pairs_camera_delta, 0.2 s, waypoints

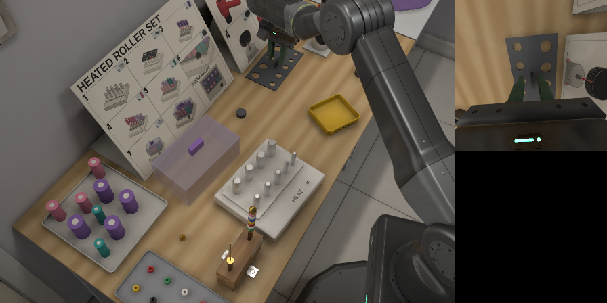R 145 -280 1262, 1 56 83, -84 -44 31, 26. Base. Camera 943, 0 -56 -83

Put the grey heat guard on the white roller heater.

position x=+0 y=+11 z=+15 rotation rx=+0.1 ry=+0.0 rz=+0.0 | base forward=+0 left=+0 turn_left=+0.0
